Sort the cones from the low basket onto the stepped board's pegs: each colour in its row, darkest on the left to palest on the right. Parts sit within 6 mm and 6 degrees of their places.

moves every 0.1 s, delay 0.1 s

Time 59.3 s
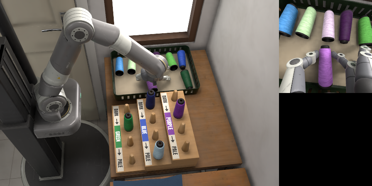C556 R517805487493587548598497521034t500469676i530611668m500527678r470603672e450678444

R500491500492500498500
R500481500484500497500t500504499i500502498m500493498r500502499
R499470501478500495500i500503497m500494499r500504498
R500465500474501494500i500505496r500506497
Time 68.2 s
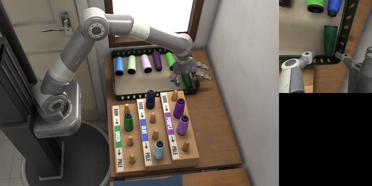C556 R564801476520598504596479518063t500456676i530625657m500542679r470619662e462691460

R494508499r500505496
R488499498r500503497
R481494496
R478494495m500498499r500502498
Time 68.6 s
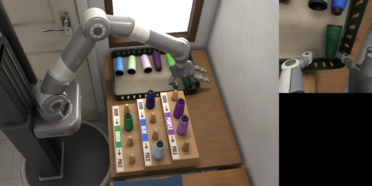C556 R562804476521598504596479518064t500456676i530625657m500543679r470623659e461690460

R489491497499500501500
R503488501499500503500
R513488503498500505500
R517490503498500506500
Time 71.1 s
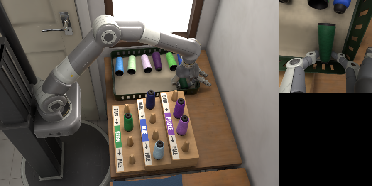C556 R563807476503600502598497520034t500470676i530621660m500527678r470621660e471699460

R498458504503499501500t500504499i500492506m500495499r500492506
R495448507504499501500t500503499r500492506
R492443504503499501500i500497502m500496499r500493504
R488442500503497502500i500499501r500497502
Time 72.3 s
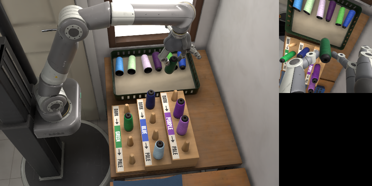C556 R538743464499600509591497542035t500469676i530613667m500527678r470613666e439673441

R455477469499491502500r500501499
R454486467499491502500
R452496465499490501500
R451505465499490501500
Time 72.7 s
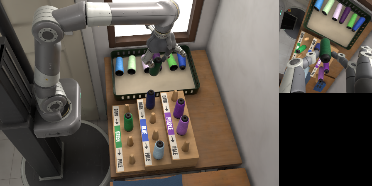C556 R518734450497600509584498555035t500469676i530614666m500527678r470614665e419668430

R455518468499490502500
R460531472499489502500
R469542478499489502500
R477547484499491501500
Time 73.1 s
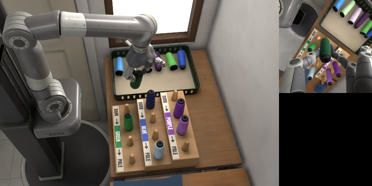C556 R499744437495600508574498568035t500469676i530614666m500527678r470614665e404667422

R486544490499493501500
R491535495499494500500
R496522497500496500500
R498511499
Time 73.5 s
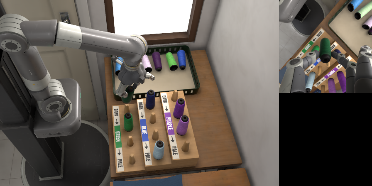C556 R493762433494600506566500575035t500469676i530614666m500527678r470614665e403667422

R499505499
hold
hold
R500499500
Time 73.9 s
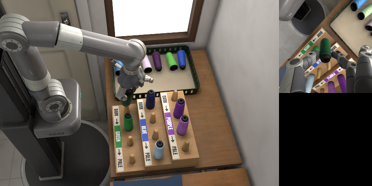C556 R493764433493600506566499575035t500469676i530614666m500527678r470614665e403667422

R499500500499500499500t500504499i500505496m500495499
R496502502496500494500t500505498i500503497m500493498r500497502e485502489
R493505504493500489500i500501499r500494504
R492509505493500489500i500499500r500493505
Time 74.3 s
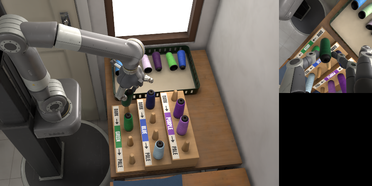C556 R492765433500600502566499575035t500470676i530614666m500527678r470613666e397668418

R494516506494500492500r500493505
R495524506495500494500i500502499m500493498r500494504
R495529504495500495500
R496529502497500497500
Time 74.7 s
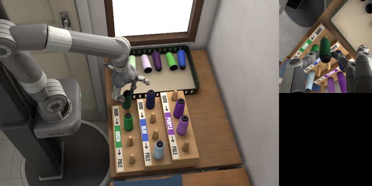C556 R490772435511599494566498575034t500470675i530609670m500527678r470606671e393668417

R499526501
R500519500
R500513500i500501499r500498501
R499507500
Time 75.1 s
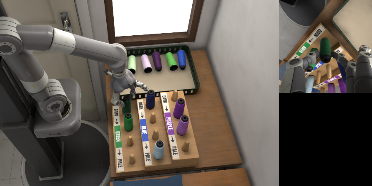C556 R489783436513599491566498575034t500470675i530611668m500527678r470604672e396668419

hold
hold
hold
Rt500502499i500503498m500496499
R500497500t500501500i500501500m500499500
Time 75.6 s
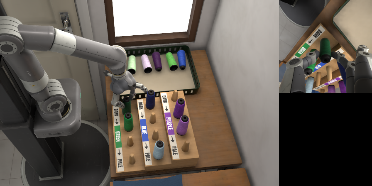C556 R489785436513599491566498576034t500469675i530608671m500527678r470603673e397668419

R500486500t500499500m500502500
R501474502501501500500t500497500m500503500
R502468513503506502500t500496500i500499500m500504500
R504468527506512505500t500492500i500504497m500509500r500506496
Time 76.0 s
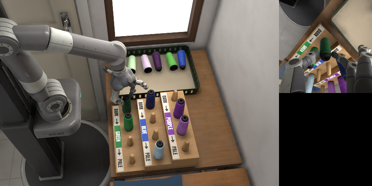C556 R489777437513599492567497574038t500468676i530608670m500529678r470603673e394668418

R506480543508515507500t500489500i500511492m500512500r500514491
R508492554510516507500i500514490r500516489
R508499559511517507500i500512491r500514490
R507501560511517506500i500508494r500510492
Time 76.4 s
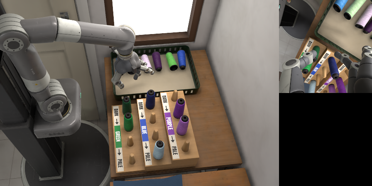C556 R492770460502600505584496553060t500458676i530620661m500541678r470618663e404667424

R506503559512516504500i500504496
R506506558512516503500r500504497
R506511558513517503500i500503497
R506517557513517502500r500501499
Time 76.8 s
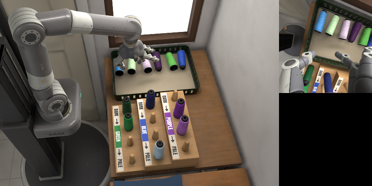C556 R495772487499598522595494530062t500456675i530620661m500542678r470625657e414667431

R505523554513517501500
R504526549513516500500
R504525540511513500500i500504496
R503521530509511499500
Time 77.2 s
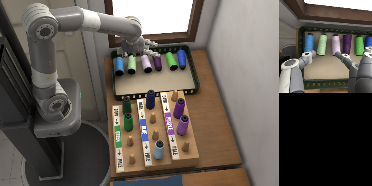C556 R497781507504593536599493508062t500456675i530622659m500542678r470624657e420668436

R501514519506507499500i500504496
R500508510503504499500i500503497
hold
hold
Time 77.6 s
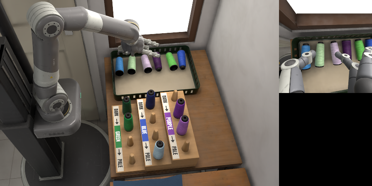C556 R498786515508591541600492498062t500456675i530621660m500542678r470625657e424669440

hold
R490510500495500498500t500504500m500496500
R482520501490501496500t500505500m500495500
R486526506492501496500m500495500
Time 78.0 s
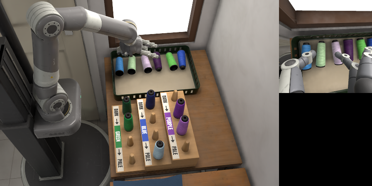C556 R494791514511593535599489498058t500458676i530621660m500539678r470625657e423669441

R497530509t500505500m500495500
R503528509499500499500t500503500i500503497m500494499r500499501
R503522507t500512498i500500499m500481495r500495505
R501517506t500503500i500503497m500495499r500500501
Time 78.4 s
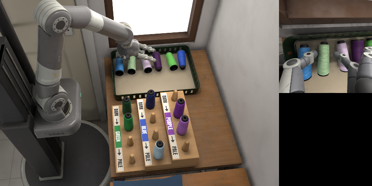C556 R494803518513594531599486499044t500463675i530620661m500531677r470624658e429672448

R502515505t500500501i500503497m500503501r500501499
R502509503t500496501i500503497
Ri500503497
Ri500503497r500503497
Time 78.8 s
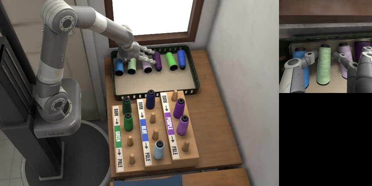C556 R495807520513594531599486499045t500464676i530617663m500533678r470622659e432673450

Rr500504496
Rt500504500i500508493m500496500r500503497
Rt500505500m500495500
hold
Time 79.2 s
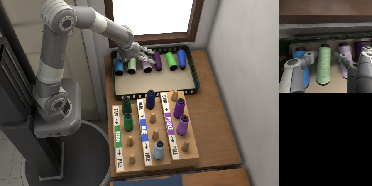C556 R494807519514594532599486498042t500466676i530619662m500531678r470621660e432673450

Rt500505500m500495500
Rt500505500m500495500
Rt500501500m500499500
Rt500503499i500503497m500495498r500503497
Rt500505498i500499501m500490497r500499501
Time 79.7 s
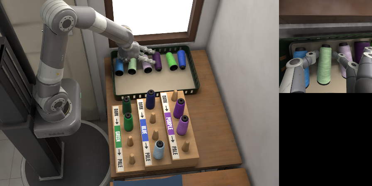C556 R494807519514594532599486498037t500469676i530621661m500529678r470621661e432673450

Rt500507498i500495504m500488496r500495504
Rt500507498i500492506r500493506
Rt500508498i500492506m500488497r500492506
Ri500492506r500493505
Ri500492505r500495504
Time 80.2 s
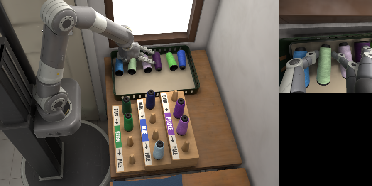C556 R494807519514594532599486498035t500469676i530613666m500527678r470614666e432673450

R499498499t500507498i500495503m500490497
R497487498498500500500t500506499i500498501m500492498
R496473496496500501500t500505499i500497501m500494499r500501499
R495459491495501501500t500504499i500498501m500495499r500502498
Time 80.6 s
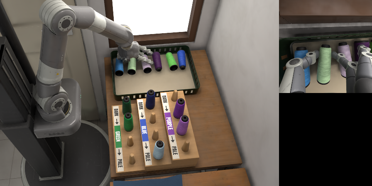C556 R494803519514594530599486499035t500469676i530607671m500527678r470609670e428671448

R494451485493501502500t500503499i500499500m500496499r500503498
R494447477492502503500i500502499r500501499
R496450470492503503500i500504497m500496499r500501499
R500457461492504503500i500506496r500503498
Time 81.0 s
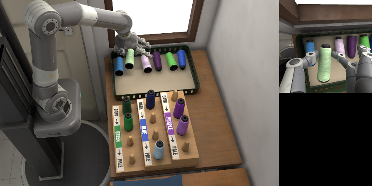C556 R491782511511597520599489497036t500469676i530605671m500528678r470610668e417668437

R503464453493506503500t500502500i500506496r500502498
R504469449493508503500i500505497m500497499r500502498
R505471448493508502500t500502500i500504497m500497499r500503497
R505471448493508502500i500503498r500502498
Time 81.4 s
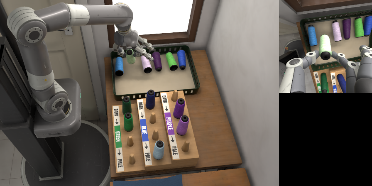C556 R492766490509599510599492488034t500469676i530612667m500527678r470612667e408667427

R506472447493508503500t500503499r500502499
R506475447493508503500i500502499m500498500e492501487
R506478446493508503500i500501499r500501500
R506482443493508503500t500504501i500510492m500497501r500510492
